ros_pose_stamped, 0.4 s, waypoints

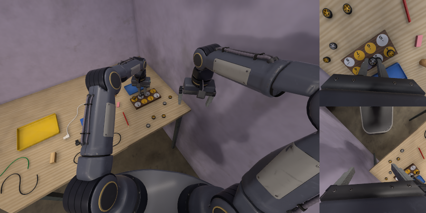R 434 -100 274, 0 0 -100, 0 100 0, 110. L 652 188 72, -1 0 -100, 0 100 0, 25. Camera 48 8 739, 60 6 -80, 11 -99 0
right_pose: {position: {x: 0.4340, y: -0.1003, z: 0.2741}, orientation: {x: 0.000, y: -1.000, z: 0.000, w: 0.001}}
right_gripper: {position: 0.1100}
left_pose: {position: {x: 0.6523, y: 0.1882, z: 0.0724}, orientation: {x: 0.000, y: -1.000, z: -0.001, w: 0.005}}
left_gripper: {position: 0.0248}

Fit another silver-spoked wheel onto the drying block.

right_pose: {position: {x: 0.4340, y: -0.1003, z: 0.2742}, orientation: {x: 0.000, y: -1.000, z: 0.000, w: 0.001}}
left_pose: {position: {x: 0.5977, y: 0.2144, z: 0.0676}, orientation: {x: 0.000, y: -0.998, z: 0.004, w: 0.055}}
left_gripper: {position: 0.0188}
